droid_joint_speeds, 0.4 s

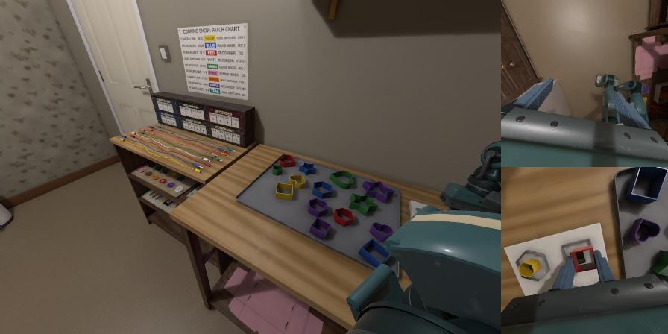R joints 91 129 -93 92 -84 98 -152, 84 -637 82, -8 20 -98, 91 42 2, 35. L joints 8 113 12 105 118 -103 19, 332 434 296, 0 0 -100, 0 -100 0, 110. Torso joints 328. Base. Head -32 33. Camera 105 -47 476, 71 -44 -55, -53 -85 0

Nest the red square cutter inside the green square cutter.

[0.01, 0.02, 0.00, -0.10, -0.03, 0.02, -0.14, 0.76, 0.00, 0.02, 0.01, -0.02, 0.02, -0.01, -0.01, 0.00, -0.008, 0.000, 0.000, 0.000, 0.00, 0.00]
